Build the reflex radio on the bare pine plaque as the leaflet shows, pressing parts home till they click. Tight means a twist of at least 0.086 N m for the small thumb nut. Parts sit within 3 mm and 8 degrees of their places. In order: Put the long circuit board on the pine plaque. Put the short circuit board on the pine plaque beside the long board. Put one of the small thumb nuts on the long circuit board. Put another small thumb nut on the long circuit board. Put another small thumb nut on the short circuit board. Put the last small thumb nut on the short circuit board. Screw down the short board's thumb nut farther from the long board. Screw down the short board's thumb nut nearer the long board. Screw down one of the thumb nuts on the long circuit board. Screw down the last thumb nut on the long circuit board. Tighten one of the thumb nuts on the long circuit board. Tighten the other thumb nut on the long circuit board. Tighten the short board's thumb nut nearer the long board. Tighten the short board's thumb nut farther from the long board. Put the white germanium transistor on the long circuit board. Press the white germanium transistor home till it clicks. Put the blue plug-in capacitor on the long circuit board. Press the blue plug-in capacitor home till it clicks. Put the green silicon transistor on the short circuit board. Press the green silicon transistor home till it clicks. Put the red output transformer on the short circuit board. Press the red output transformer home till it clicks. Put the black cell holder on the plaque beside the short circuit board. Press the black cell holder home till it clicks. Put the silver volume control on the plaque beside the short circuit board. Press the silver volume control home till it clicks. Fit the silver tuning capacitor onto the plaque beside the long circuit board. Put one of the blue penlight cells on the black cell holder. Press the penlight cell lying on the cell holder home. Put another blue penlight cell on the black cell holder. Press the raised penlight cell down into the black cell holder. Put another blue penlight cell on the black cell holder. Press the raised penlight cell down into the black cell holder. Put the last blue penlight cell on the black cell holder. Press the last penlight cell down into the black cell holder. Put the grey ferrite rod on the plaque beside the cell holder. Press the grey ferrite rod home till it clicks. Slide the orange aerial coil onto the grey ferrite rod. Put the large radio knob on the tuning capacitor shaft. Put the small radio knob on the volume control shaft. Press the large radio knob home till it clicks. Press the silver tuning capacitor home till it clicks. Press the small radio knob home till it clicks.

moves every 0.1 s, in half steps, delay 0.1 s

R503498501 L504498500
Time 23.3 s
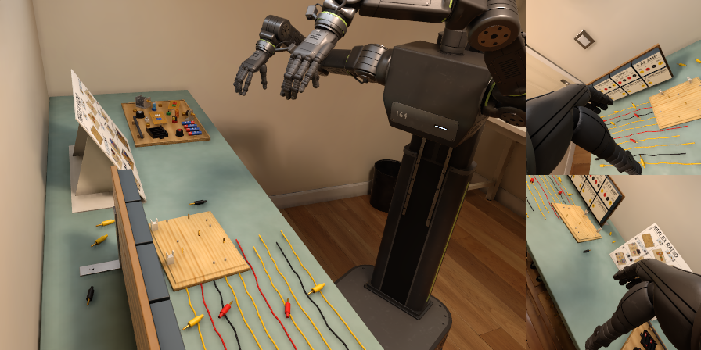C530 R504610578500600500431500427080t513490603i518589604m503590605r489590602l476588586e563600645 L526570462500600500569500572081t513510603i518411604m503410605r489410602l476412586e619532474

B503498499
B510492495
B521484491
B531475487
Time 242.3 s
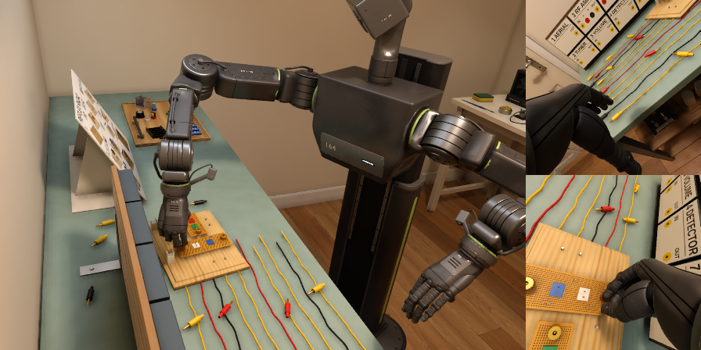C530 R467660450496594535513535407004t513531605i520548605m506548606r492534555l482533550e466589528 L588645392500600500594500535081t513510603i518411604m503410605r489410602l476412586e677613430

R500500500497338499500
R500500500497336499500e517512445
R502502499497336499500e525486437
R502504499497344499500e530464434
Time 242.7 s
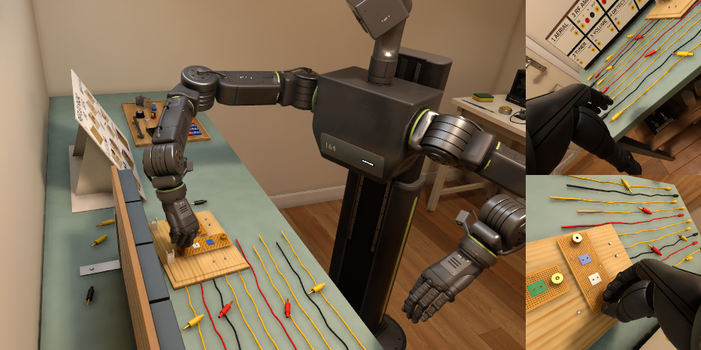C530 R466661450471594519579535450004t513531605i520548605m506548606r492534555l482533550e467594522 L588645392500600500594500535081t513510603i518411604m503410605r489410602l476412586e677613430

R500508500497386499500
R498512501500442500500
R497512504500522500500
R495510504500586500500
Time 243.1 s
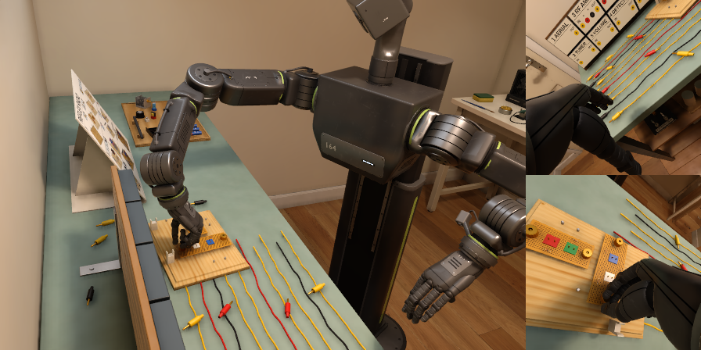C530 R466662449467594495593534511003t513531605i520547605m505548605r492534555l482533550e471590514 L589645392500600500594500535081t513510603i518411604m503410605r489410602l476412586e677613430

R495510504500632500500i500501501e486486536
R495508504500652500500e487472542
R496508506500662500500i500503502e488468539
R496506506500664500500e489474541
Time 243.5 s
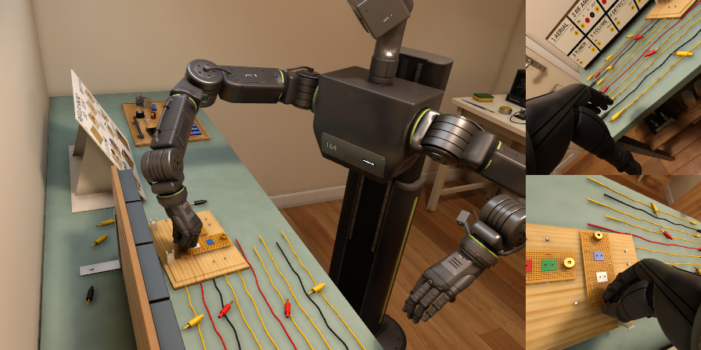C530 R466662449470594517581535452002t513531605i519545604m505547605r492534555l482533550e469587520 L589645392500600500594500535081t513510603i518411604m503410605r489410602l476412586e677613430

R499506507499664498500i501505502m500502501e490480538
R499508507499664498500i501506502e491490531
R503508505499664498500i501507502e493496526
R503506505499664498500i502508502e496498511
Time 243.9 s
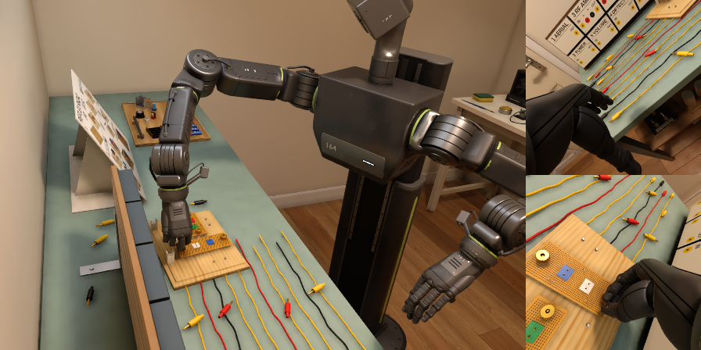C530 R466662450491594534525535410001t513531605i519544604m505547605r492534555l482533550e468584524 L588645392500600500594500535081t513510603i518411604m503410605r489410602l476412586e677613430

R504508505498664501500m500502501e499500503
R504506503498664501500i502509503m500503502e505492488
R505506502499664503500i502509503
R504506500499664503500i502510503
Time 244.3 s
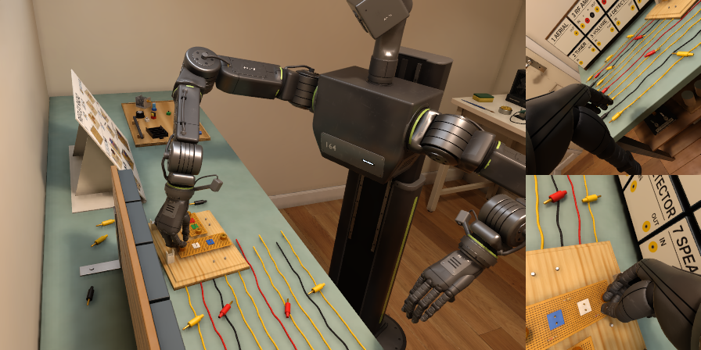C530 R468662451524593527438536430002t513531605i519545604m505547605r492534555l482533550e468582524 L588645392500600500594500535081t513510603i518411604m503410605r489410602l476412586e677613430

R504508498501664502500i503510503e520492450
R504508498501664502500i503511503e524492444
R501508497501664502500e528492439
R501506497501656502500i503512503m500504502e526498445
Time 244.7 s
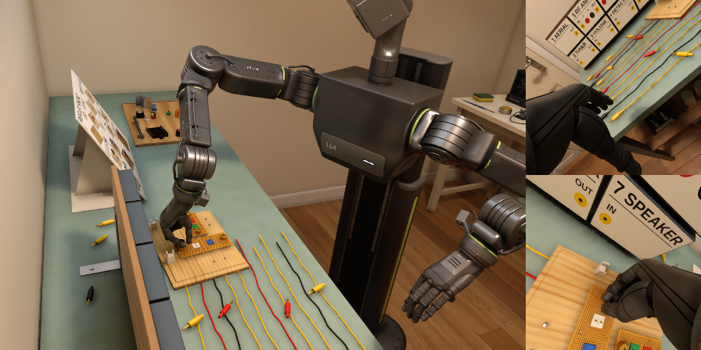C530 R468662450535593504407536493002t513531605i519544605m505547605r492534555l482533550e470581519 L588645393500600500594500535081t513510603i518411604m503410605r489410602l476412586e677613430

R499498498499616503500i503513503
R497490499499560503500
R496488502498482501500i503513502
R497492504497414499500i503511502m501501500
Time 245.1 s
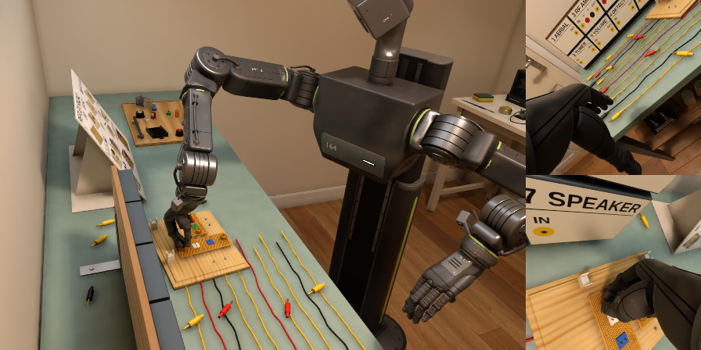C530 R468661448529594481423534553006t513531605i520549606m505550607r492534555l482533550e474580513 L589645392500600500594500535081t513510603i518411604m503410605r489410602l476412586e677613430

R500496504497370499500i502507501m500498499
R500498504498348501500i500499500
R500498504498342501500i498491499m500498499
R499498503498340501500i498491498e479514548
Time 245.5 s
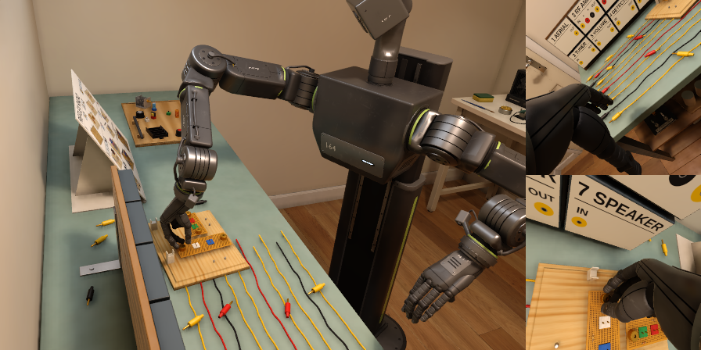C530 R468661449535594499407535505009t513531605i522557607m505549606r492534555l482533550e471580518 L588645392500600500594500535081t513510603i518411604m503410605r489410602l476412586e677613430

R499498503498338501500i498493498
R497498504498346501500i499497499
R497498504498386501500
hold
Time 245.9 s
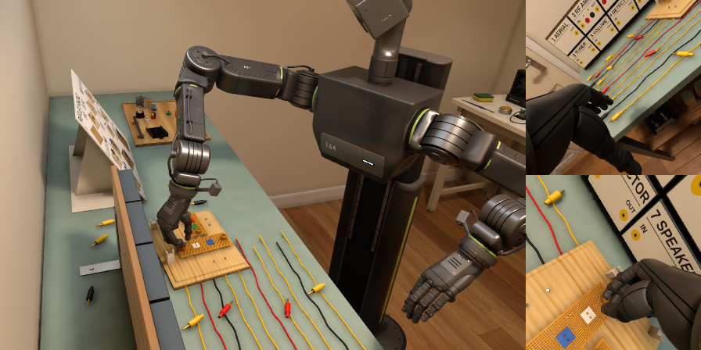C530 R468661450524593526436535432004t513531605i520548605m506548606r492534555l482533550e468583525 L588645392500600500594500535081t513510603i518411604m503410605r489410602l476412586e677613430

R499500503498472501500
hold
hold
hold
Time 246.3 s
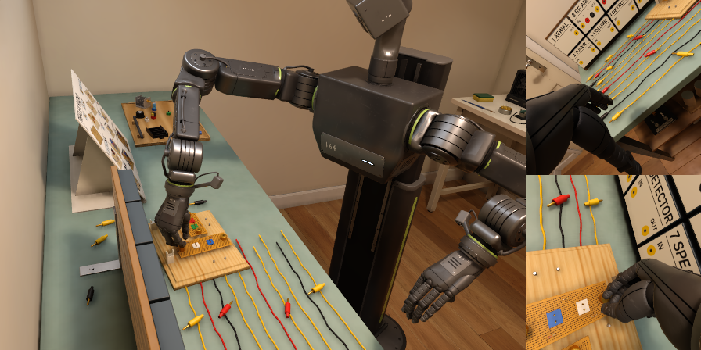C530 R467661450515594531458535416004t513531605i520548605m506548606r492534555l482533550e467585527 L588645392500600500594500535081t513510603i518411604m503410605r489410602l476412586e677613430

R502498504499452498500e498508501
R502498504499402498500
R499498503498362501500
R499500503498346501500
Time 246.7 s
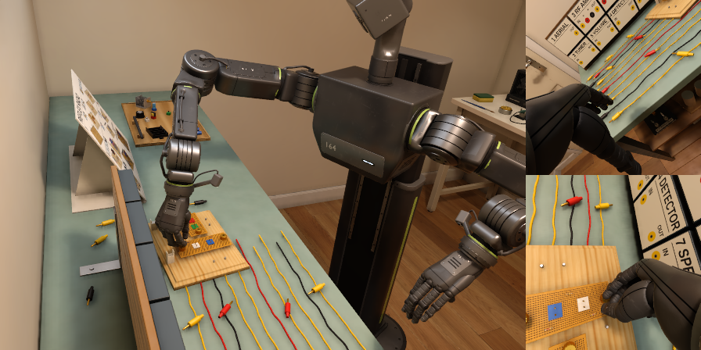C530 R467660450509594534475535410004t513531605i520548605m506548606r492534555l482533550e467586528 L588645392500600500594500535081t513510603i518411604m503410605r489410602l476412586e677613430

R498500501497340499500e502542481
R498500501497338499500
R500500500497336499500
R500500500497336499500e517514449
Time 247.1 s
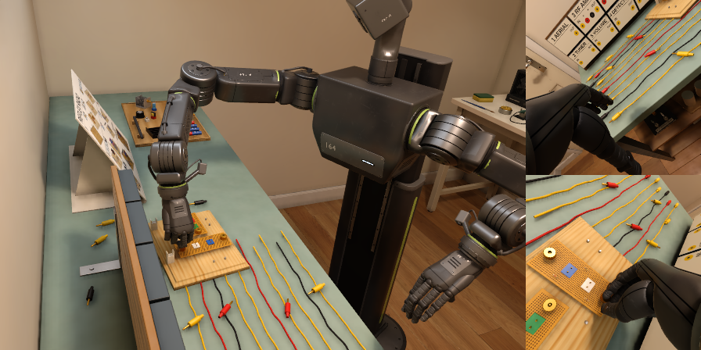C530 R466661450481594529551535421004t513531605i520548605m506548606r492534555l482533550e466593526 L588645392500600500594500535081t513510603i518411604m503410605r489410602l476412586e677613430

R503502501499336498500e525482434
R502504499499346498500e532460433
R500508500497386499500
R498514501498442501500
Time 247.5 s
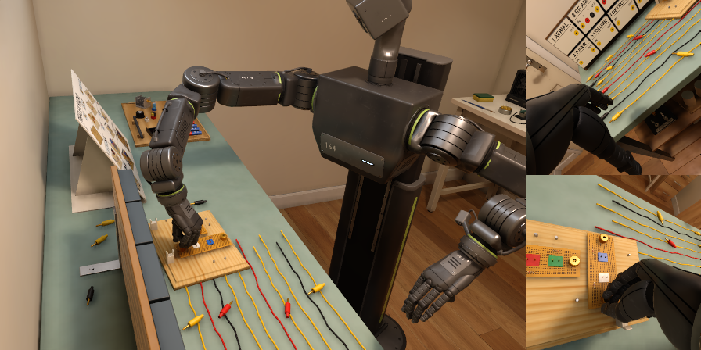C530 R466661449466594501594534498004t513531605i520548605m506548606r492534555l482533550e470591515 L588645392500600500594500535081t513510603i518411604m503410605r489410602l476412586e677613430

R497512504500520500500e503492496
R495510504501586502500e493492521
R495510504500632500500e485488534
R495508504500654500500i501503501e485478543
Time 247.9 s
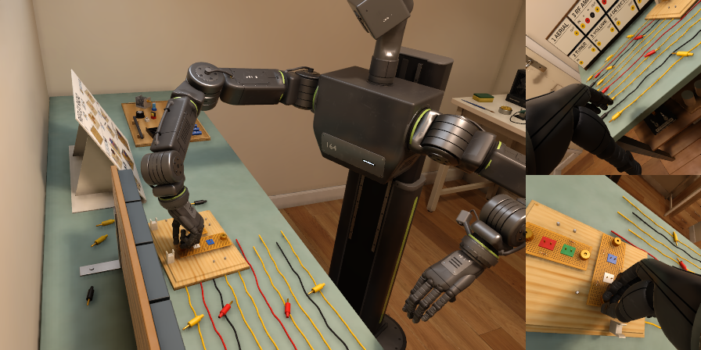C530 R466662449466594504593534489002t513531605i519545605m505547605r492534555l482533550e470589517 L589645392500600500594500535081t513510603i518411604m503410605r489410602l476412586e677613430

R496508506500662500500e487472542
R497506508500664500500i501505502e487478546
R499506507499664498500i501506502e489484537
R501506506499664498500m500502501e492488533
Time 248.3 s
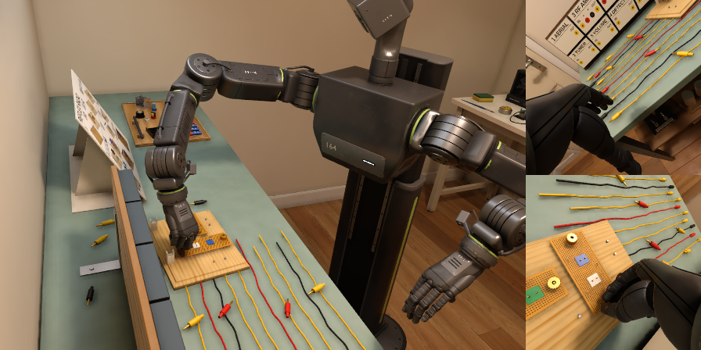C530 R466662450477594526561535429001t513531605i519544604m505546604r492534555l482533550e469586521 L589645392500600500594500535081t513510603i518411604m503410605r489410602l476412586e677613430

R503506505499664498500i501507502e494494528
R503508505497664499500i502507502e496496515
R504508505498664501500i502508503m500502502e500498500
R504506503498664501500m500503502e506490486
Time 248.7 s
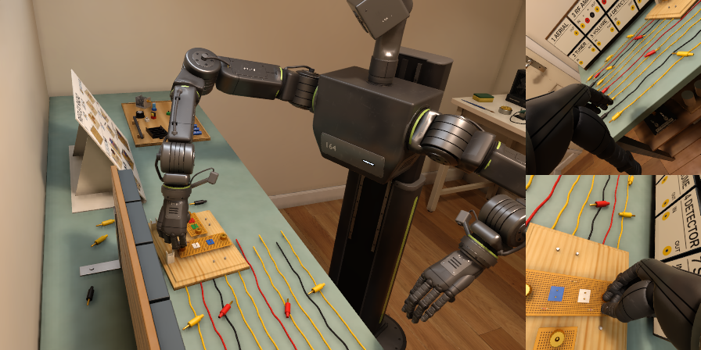C530 R467662451510594534474535410002t513531605i519545604m505547604r492534555l482533550e467583526 L588645392500600500594500535081t513510603i518411604m503410605r489410602l476412586e677613430

R504506503498664501500i502509503
R503508501498664501500
R504508500500664500500i502510502e520490450
R502508499501664502500e524492444
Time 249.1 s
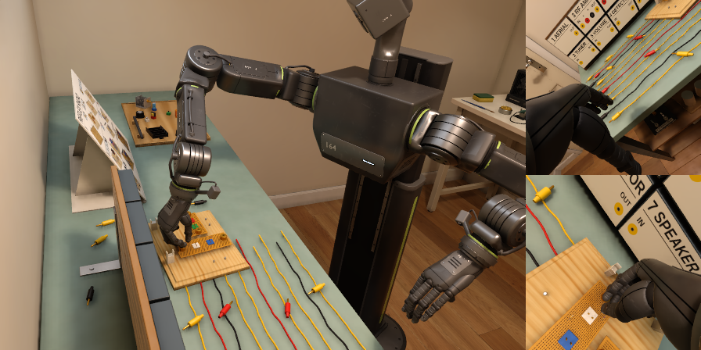C530 R468662450531594518419535453002t513531605i519545605m505547605r492534555l482533550e469582523 L588645392500600500594500535081t513510603i518411604m503410605r489410602l476412586e677613430

R502508499501664502500i503511502e528490439
R501506497501656502500i503511503e526498445
R500496500501614502500i503512503m500504502
R498488501500560500500
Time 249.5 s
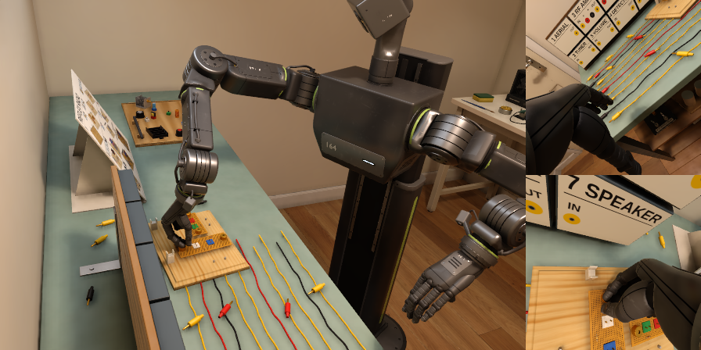C530 R469662449532594486415535540002t513531605i520546604m505547605r492534555l482533550e473580513 L589645392500600500594500535081t513510603i518411604m503410605r489410602l476412586e677613430

R496488502500482500500i503512503
R497492504498416501500i502509502m500501500
R498496505498370501500m500498499
R500498504498348501500i500500501
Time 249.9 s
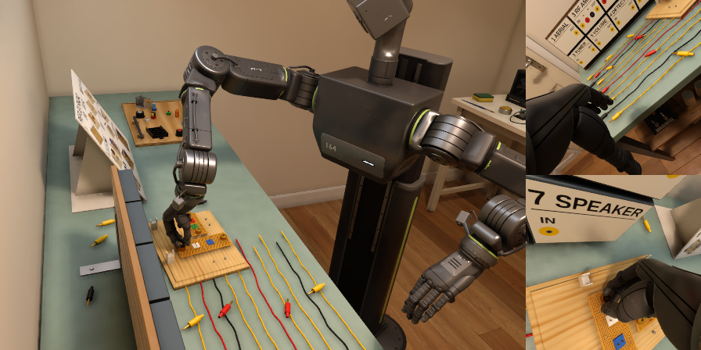C530 R468661449532594486415535540008t513531605i522554607m505550607r492534555l482533550e473579515 L588645392500600500594500535081t513510603i518411604m503410605r489410602l476412586e677613430

R500498504498342501500i498493499m500498499
R500498504498340501500i498491498e479514548
R499498503497338499500
R500498504497338499500i499494498
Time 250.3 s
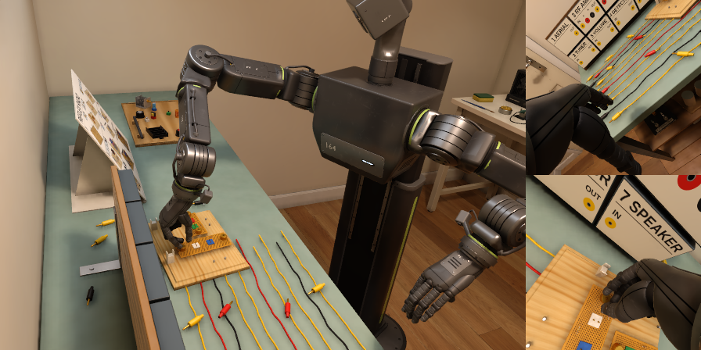C530 R468661450532594514413535464006t513531605i521553607m505548605r492534555l482533550e469581522 L588645392500600500594500535081t513510603i518411604m503410605r489410602l476412586e677613430

R497498504497338499500i499498500e485532529
R497500504496338502500i500499500
R496500502496338502500
R496500502496338500500
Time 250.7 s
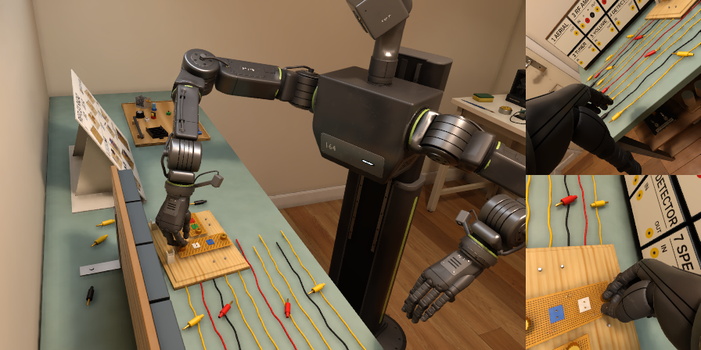C530 R468661451511593534472536411004t513531605i520547606m505548605r492534555l482533550e467586528 L588645392500600500594500535081t513510603i518411604m503410605r489410602l476412586e677613430

R498498501497338499500e500548478
R498500501497338499500e507534463
R500498500497336499500
R500500500497336499500e517512449
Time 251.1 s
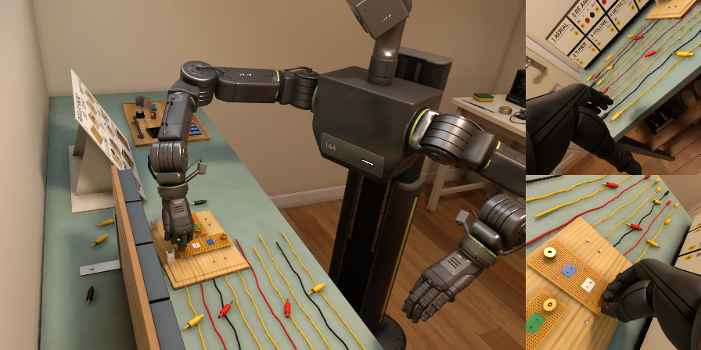C530 R466661450481594529551535421004t513531605i520547606m505548605r492534555l482533550e466593526 L588645392500600500594500535081t513510603i518411604m503410605r489410602l476412586e677613430

R502502499497336499500e525486437
R502504499497346499500e529468432
R499508498498386501500
R498512501500442500500
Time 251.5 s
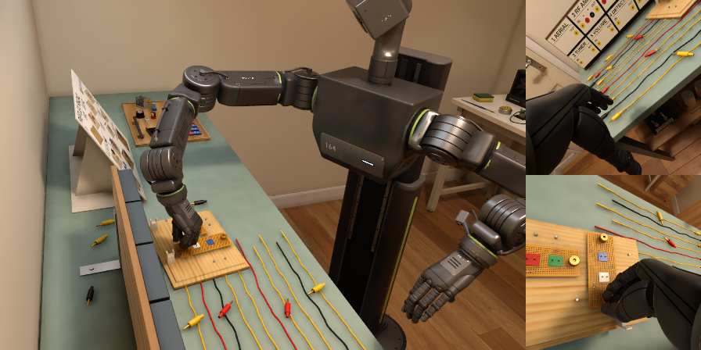C530 R466661449466594500594534497004t513531605i520547606m505548605r492534555l482533550e470591516 L588645392500600500594500535081t513510603i518411604m503410605r489410602l476412586e677613430

R499512503500520500500e502496495
R497510504500586500500i500501500
R495508504500632500500
R495508504500654500500i500504501e485478538
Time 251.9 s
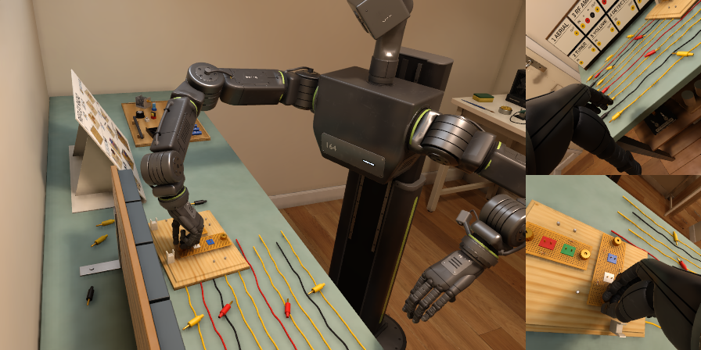C530 R466662449466594500594534497002t513531605i520545605m505547605r492534555l482533550e471590515 L589645392500600500594500535081t513510603i518411604m503410605r489410602l476412586e677613430

R496506506500662500500e487472542
R497506508500664500500i500505502e489472541
R499506507499664498500i501506502m501502501e489484541
R501506506499664498500e491490536
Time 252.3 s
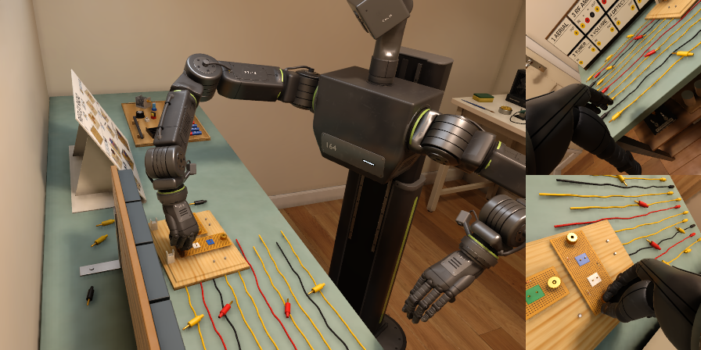C530 R466662450480594529553535423002t513531605i519545604m505547604r492534555l482533550e468585523 L589645392500600500594500535081t513510603i518411604m503410605r489410602l476412586e677613430

R503506505499664498500i502507502e493496526
R504506505497664499500i502508502e495500513
R504506505498664501500m500502502
R505506502498664501500i502508503
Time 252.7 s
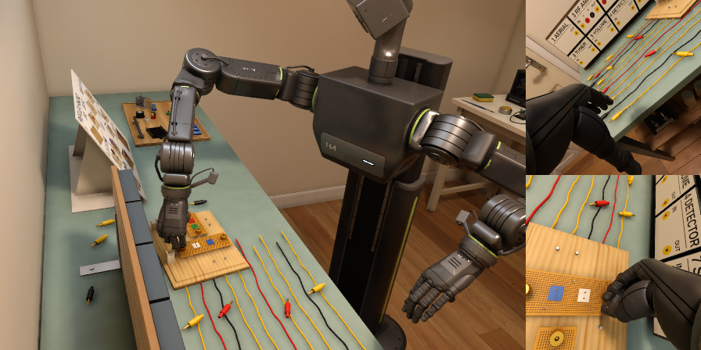C530 R467662451506593535484536408002t513531605i519545604m506547605r492534555l482533550e467584526 L588645392500600500594500535081t513510603i518411604m503410605r489410602l476412586e677613430

R504506500498664501500i502509503
R504506500498664501500
R502508499498664501500i502510503e517496454
R502508499501664502500m500503502e523494446
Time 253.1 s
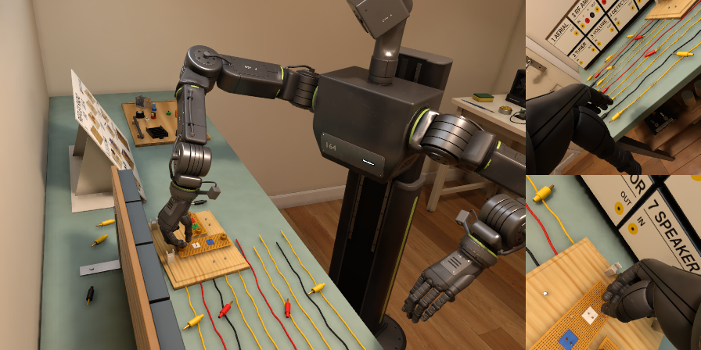C530 R468662450531593518419536453002t513531605i519545605m505547605r492534555l482533550e469582523 L588645393500600500594500535081t513510603i518411604m503410605r489410602l476412586e677613430

R501506497501664502500i503511503e528490439
R501504497501656502500i503512503m500504502
R500496500501614502500
R498490501500568500500i503513503m500505501
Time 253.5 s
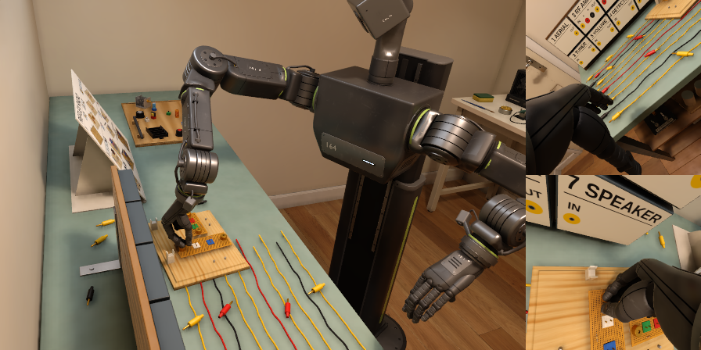C530 R469662449532594486415535540002t513531605i519545605m505547606r492534555l482533550e473580514 L589645392500600500594500535081t513510603i518411604m503410605r489410602l476412586e677613430

R496488502
Rm500501500
Rm500498499
Ri500501500m500497499
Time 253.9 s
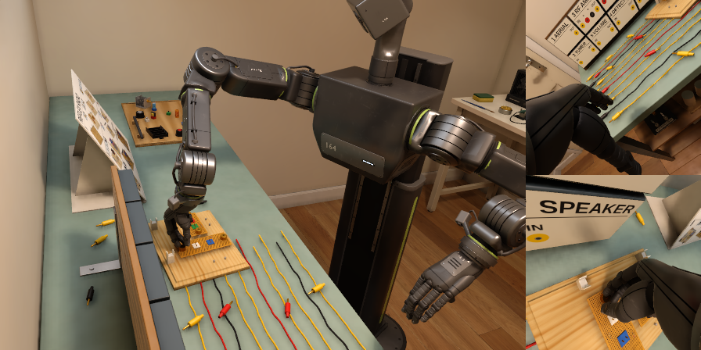C530 R468661448529594480425535556008t513531605i521554607m505551606r492534555l482533550e473580513 L588645392500600500594500535081t513510603i518411604m503410605r489410602l476412586e677613430

Ri498493499
Ri498491498
R502498504500498500500
R502492504500482500500i499496499
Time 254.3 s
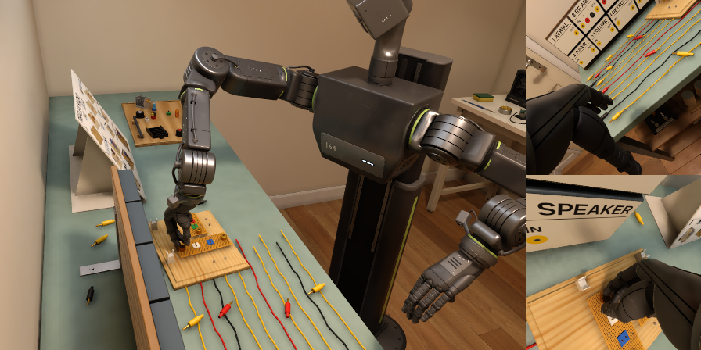C530 R468661448529594480425535557006t513531605i521552607m505548606r492534555l482533550e473580513 L588645392500600500594500535081t513510603i518411604m503410605r489410602l476412586e677613430

R504484505502464499500
R506484504503442496500
R509490505505426496500e495492513
R511496504505414493500e495496516
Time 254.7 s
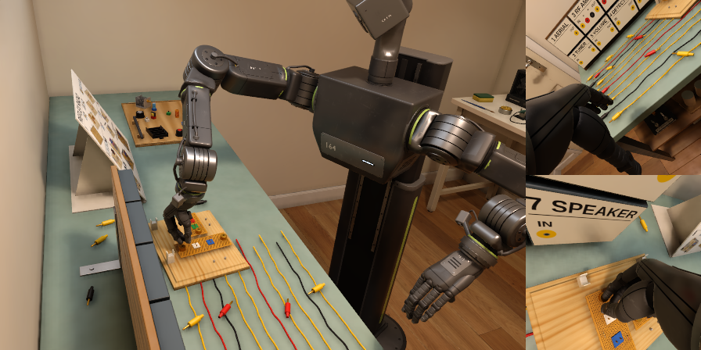C530 R469659449532594485418535545004t513531605i520548606m505548606r492534555l482533550e473579515 L588645392500600500594500535081t513510603i518411604m503410605r489410602l476412586e677613430

R511498504505410493500e495496516
R513498505505408493500
R513498505504408494500
R516498505504408494500
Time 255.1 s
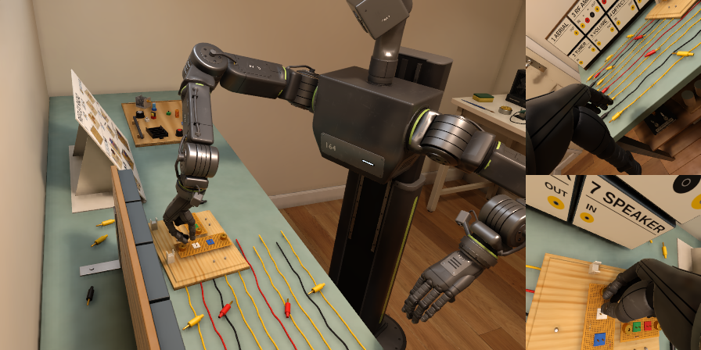C530 R471658450538592507408538498004t513531605i520548606m505548606r492534555l482533550e472579518 L588645392500600500594500535081t513510603i518411604m503410605r489410602l476412586e677613430

R516498505504408494500
R516498505504406494500e493504517
R516498505504406494500
R516498505502406495500
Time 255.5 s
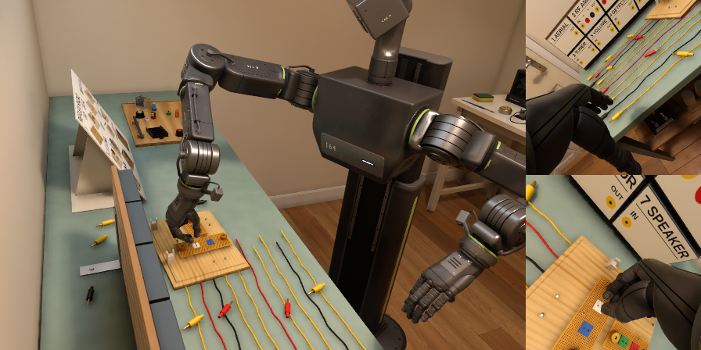C530 R473658451532591528421541454004t513531605i520548606m505548606r492534555l482533550e470580520 L588645392500600500594500535081t513510603i518411604m503410605r489410602l476412586e677613430

R517498507502408495500
R517500507503408496500
R517498507503408496500e495512507
R518500509505408496500e495514504
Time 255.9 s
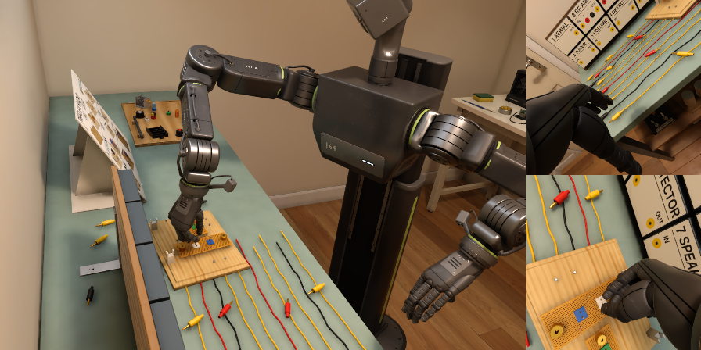C530 R475658452519590540449544426004t513531605i520548606m505548606r492534555l482533550e469581522 L588645392500600500594500535081t513510603i518411604m503410605r489410602l476412586e677613430

R520498508505406496500e496510506
R520498508502406495500e495514504
R518498509502406495500e495516504
R519498511502408495500e495516504
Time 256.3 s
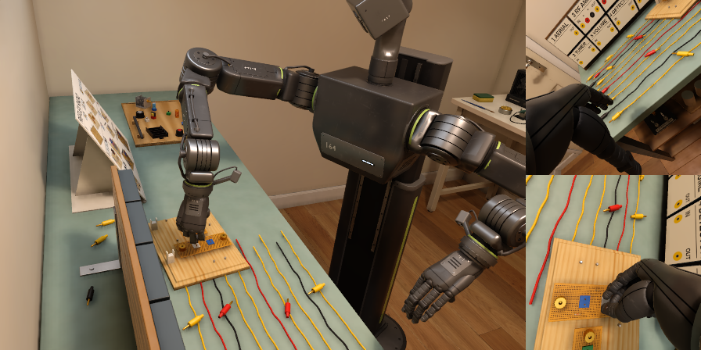C530 R478658453498588547492546412004t513531605i520548606m505548606r492534555l482533550e469583523 L588645392500600500594500535081t513510603i518411604m503410605r489410602l476412586e677613430

R517500512503408496500e496518502
R517498512501408497500e497516499
R518498514501406497500e498512501
R518498514503406496500
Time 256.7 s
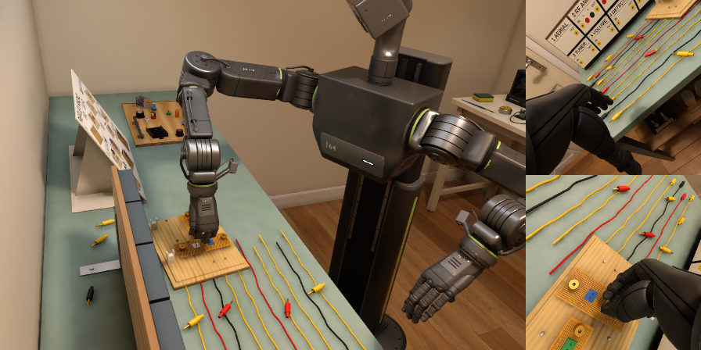C530 R480658454477588541537547420004t513531605i520548606m505548606r492534555l482533550e468585524 L588645392500600500594500535081t513510603i518411604m503410605r489410602l476412586e677613430

R518498514503406496500
R518498514501408497500
R518498514501408497500
R516498514501408497500e499510498
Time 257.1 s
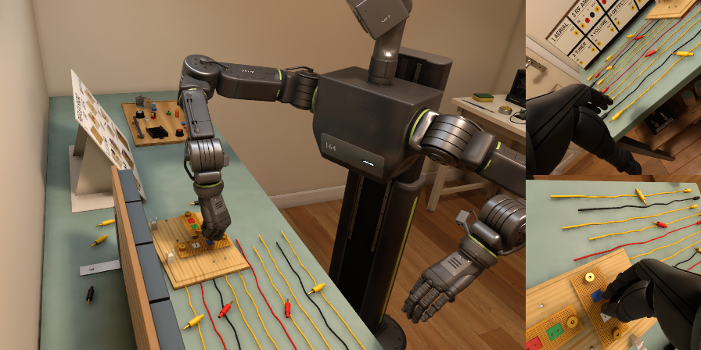C530 R482658456460588524575547453004t513531605i520548606m505548606r492534555l482533550e467588524 L588645392500600500594500535081t513510603i518411604m503410605r489410602l476412586e677613430

R514498515501406497500e503496492
R514498515501406497500e505486491
R514498515501406497500e508472489
R514498515501408497500e508472489
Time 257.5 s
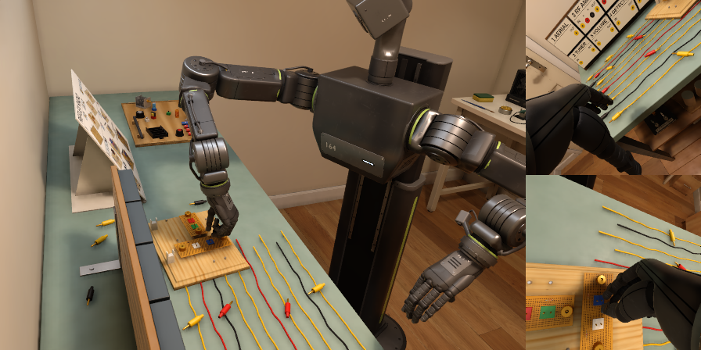C530 R484658457454589502589546496004t513531605i520548606m505548606r492534555l482533550e468587523 L588645392500600500594500535081t513510603i518411604m503410605r489410602l476412586e677613430

R512498514499408498500e507476492
R510498515500408500500e507476492
R510498515500406500500e506478495
R510498515500406500500e509474491
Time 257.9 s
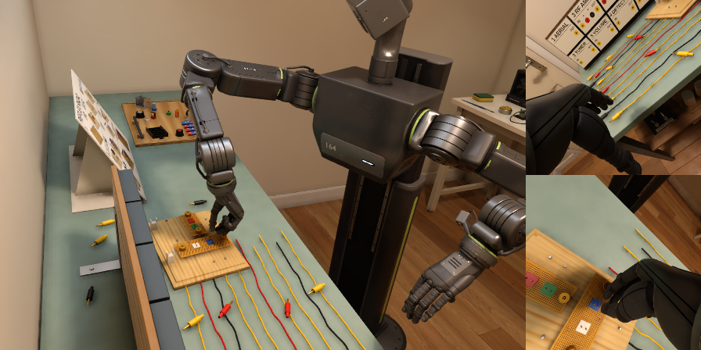C530 R486657458458589482582545534004t513531605i520548606m505548606r492534555l482533550e469583522 L588645392500600500594500535081t513510603i518411604m503410605r489410602l476412586e677613430

R511498513499406498500e508474494
R509500513500408500500e506480495
R509502513500410500500e504488498
R508510512500422500500
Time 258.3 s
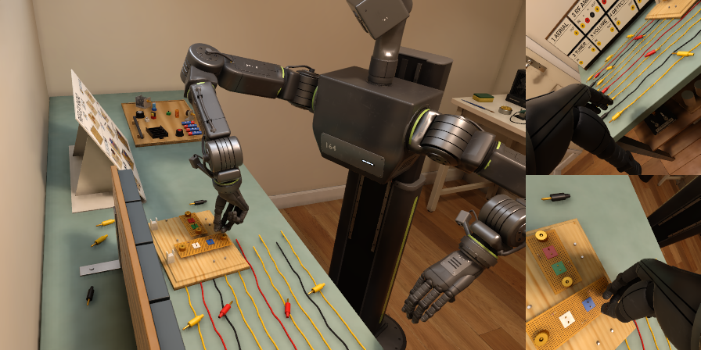C530 R488657459473589464555545570004t513531605i520548606m505548606r492534555l482533550e470579522 L588645392500600500594500535081t513510603i518411604m503410605r489410602l476412586e677613430

R506516508500438500500
R503514505500460500500
R502508504
hold
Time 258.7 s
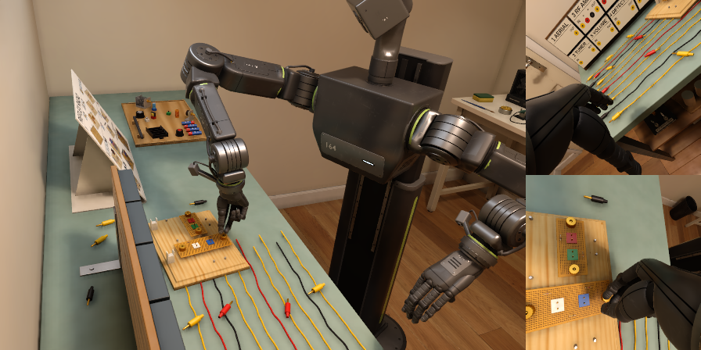C530 R490659460488589456526545585004t513531605i520548606m505548606r492534555l482533550e470580522 L588645392500600500594500535081t513510603i518411604m503410605r489410602l476412586e677613430

hold
hold
R502504504
R502510504
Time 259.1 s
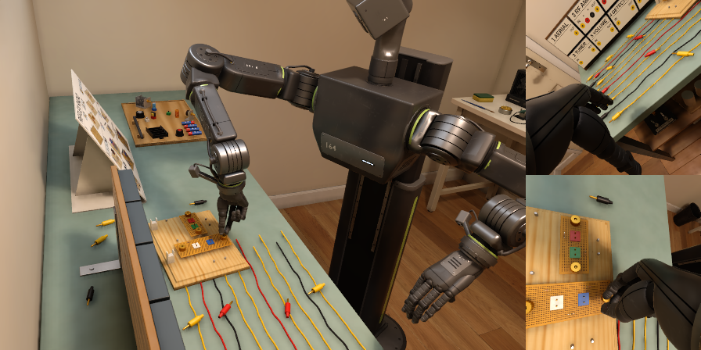C530 R490660460489589456522545586004t513531605i520548606m505548606r492534555l482533550e470580521 L588645392500600500594500535081t513510603i518411604m503410605r489410602l476412586e677613430

R501514502
R500516500500508500500
R500512500500548500500
R499510498498594501500e502502495
